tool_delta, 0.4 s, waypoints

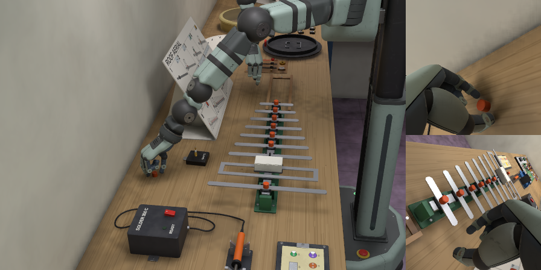R 144 717 1562, 0 100 0, 8 0 -100, 14, tips 12 21 105, 13 58 106, 6 37 62, -9 34 55. L -176 823 1199, 0 100 0, 94 0 34, 16, tips 13 -19 104, 13 -59 106, 6 -36 62, -8 -34 55. Base. Camera 1638, -2 51 86, 100 5 0

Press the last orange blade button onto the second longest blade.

R500500500499500500501t500500500i499500500m500500500r500499499 L500500499500500500491t500494500i500507500m500500500r500500499 B500500500
